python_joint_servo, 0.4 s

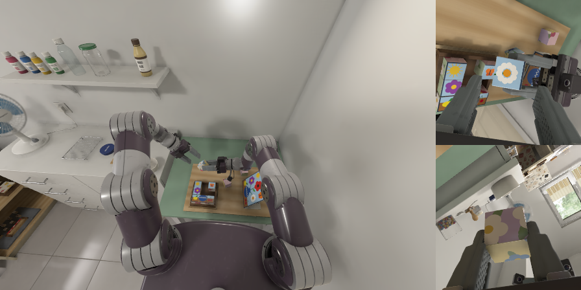R joints -12 70 10 85 -81 -75 37, 468 115 173, 0 98 -21, -93 8 37, 41. L joints 17 33 27 84 -136 -57 -39, 472 177 230, 0 -61 -79, 17 -78 60, 59. Torso joints 783. Base. Camera 21 8 876, 65 5 -76, 8 -100 0
right.servo_j([-0.208, 1.218, 0.181, 1.482, -1.421, -1.312, 0.647])
right.gripper.move(0.041)
left.servo_j([0.294, 0.576, 0.474, 1.470, -2.369, -0.995, -0.677])
left.gripper.move(0.059)
torso.move(0.783)
base.move(0.000, 0.000, 0.000)

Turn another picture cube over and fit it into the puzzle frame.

right.servo_j([-0.208, 1.218, 0.181, 1.482, -1.421, -1.313, 0.648])
right.gripper.move(0.035)
left.servo_j([0.257, 0.614, 0.498, 1.456, -2.330, -0.950, -0.705])
